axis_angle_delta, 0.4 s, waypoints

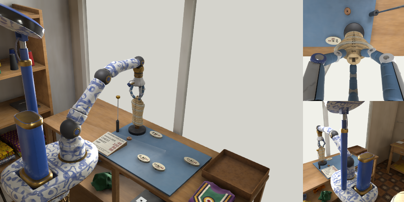R 635 28 1137, 1 -1 -100, 50 86 0, 38, tips 0 -27 146, 24 13 146, -24 13 146. Base. Camera -711 -1166 1960, 71 56 -43, 64 -77 4

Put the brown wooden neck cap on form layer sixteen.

position: -0.1 0.0 4.3; gripper: 4.5; thumb: 0.0 -0.4 0.0; index: 0.2 0.1 0.0; middle: -0.3 0.2 0.0
base: 0.0 0.0 0.0
